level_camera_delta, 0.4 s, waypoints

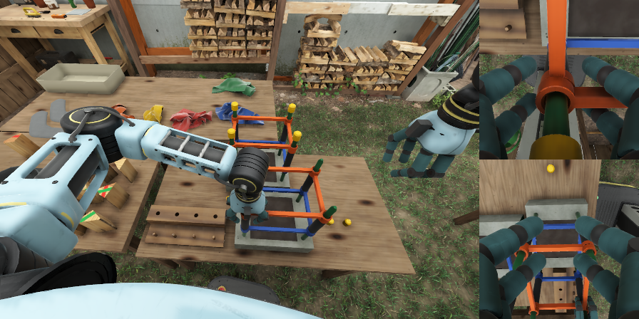R 361 334 240, 0 100 0, -7 0 -100, 25, tips 19 -20 131, 19 21 131, -19 21 130, -19 -20 131. L 19 507 194, 0 100 0, 100 0 -6, 36, tips 19 26 131, 19 -26 131, -19 -26 131, -19 26 131. Base. Camera 800, 0 79 61, 100 0 0

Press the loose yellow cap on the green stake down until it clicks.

R500500503500500500499t500500500i500500500m500500500r500499500 L498504502499500501501t500500500i500500500m500500500r500500500 B500500500
